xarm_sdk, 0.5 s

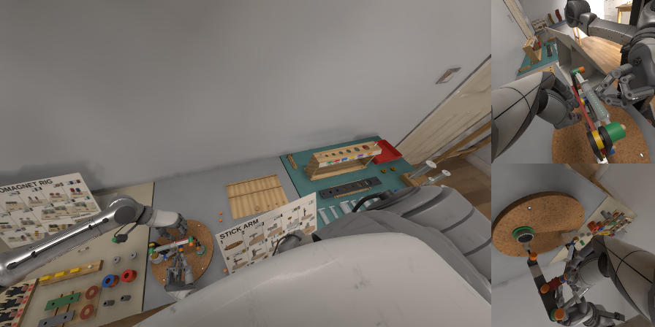R 315 149 159, 99 -16 0, 13 81 -57, 0, tips 18 47 133, 25 56 135, 6 54 135, -11 45 65. L 386 151 162, -29 4 -96, 16 99 0, 10, tips 16 -37 134, 23 -63 135, 7 -64 135, -11 -65 131. Base. Head -24 52. Camera 123 -29 856, 56 -25 -79, -41 -91 0
right.set_servo_cartesian([314.7, 149.2, 158.8, -90.2, 55.2, -99.5])
right.set_gripper_position(0)
right.move_thumb(18.0, 47.1, 133.3)
right.move_index(25.4, 56.1, 135.2)
right.move_middle(6.2, 54.1, 134.6)
right.move_ring(-10.7, 44.5, 65.1)
left.set_servo_cartesian([386.2, 150.8, 161.7, -179.7, -17.1, 170.8])
left.set_gripper_position(85)
left.move_thumb(16.3, -37.1, 134.3)
left.move_index(23.3, -63.3, 135.0)
left.move_middle(6.7, -64.1, 135.3)
left.move_ring(-11.2, -64.8, 131.4)
base.move(0.0, 0.0, 0.0)
head.move(-24.1, 52.0)

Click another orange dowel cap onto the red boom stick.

right.set_servo_cartesian([322.9, 146.9, 158.1, -90.3, 55.1, -99.7])
right.move_thumb(19.5, 64.6, 126.4)
right.move_index(22.8, 46.1, 131.5)
right.move_middle(6.0, 46.3, 130.3)
right.move_ring(-10.7, 45.5, 63.6)
left.set_servo_cartesian([378.0, 151.8, 160.9, -179.7, -17.8, 170.4])
left.set_gripper_position(95)
left.move_thumb(16.7, -37.1, 134.3)
left.move_index(27.6, -66.9, 136.7)
left.move_middle(6.9, -64.2, 135.0)
left.move_ring(-11.2, -65.2, 131.4)
base.move(0.1, -0.2, 0.0)
